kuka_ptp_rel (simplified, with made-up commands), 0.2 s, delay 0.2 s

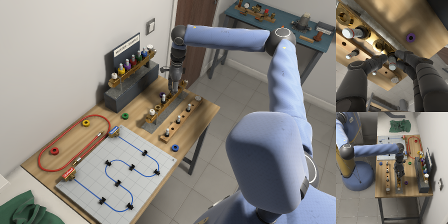R joints 109 55 -117 93 -78 10 165, 782 -488 131, -1 0 -100, 79 -62 -1, 19, tips 0 -23 176, 15 17 178, -15 21 178. Torso joints 735. Camera 85 301 1118, 45 -49 -75, -67 -74 9

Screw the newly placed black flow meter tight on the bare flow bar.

PTP_REL {A1 1.25, A2 -0.38, A3 -1.96, A4 0.20, A5 1.01, A6 0.59, A7 -19.94}
GRIP(26.0)
SET_index({index_x 0.0, index_y 3.7, index_z 0.0})
SET_middle({middle_x 0.0, middle_y -1.2, middle_z 0.0})
